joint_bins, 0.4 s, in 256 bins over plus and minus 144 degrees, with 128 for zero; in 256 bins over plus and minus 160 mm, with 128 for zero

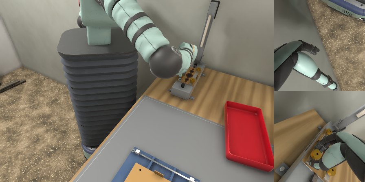R joints 31 64 -59 115 66 -44 17, 374 -191 837, -2 -1 -100, 60 80 -2, 27, tips 12 20 104, 21 59 105, 6 59 105. L joints -29 10 0 51 0 -31 0, -103 383 500, -68 30 -67, -70 0 71, 81, tips 13 10 103, 18 -89 104, 3 -89 105. Torso joints 310. Base. Camera -2 -906 1366, 15 75 -64, 98 -17 3

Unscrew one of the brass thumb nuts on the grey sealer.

114 112 141 135 105 91 180 85 128 128 128 128 128 128 128 128 128 128 128 128 128 128 128 128 255 128 128 128 128 128 128 128 128 128 128 128 128 128
